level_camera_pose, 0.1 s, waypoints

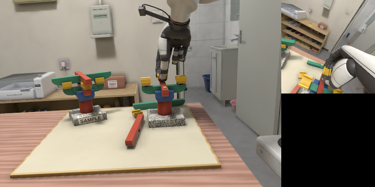R 68 159 867, -18 98 4, 6 -3 100, 28, tips 20 40 176, 34 89 178, 9 91 178, -14 61 79, -31 59 72. Base. Camera 324, -2 25 97, 100 6 0
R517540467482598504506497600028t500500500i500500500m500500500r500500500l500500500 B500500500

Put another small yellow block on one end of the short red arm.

R517540467482598503506498600013t500509498i499496499m500496499r499500500l501499500
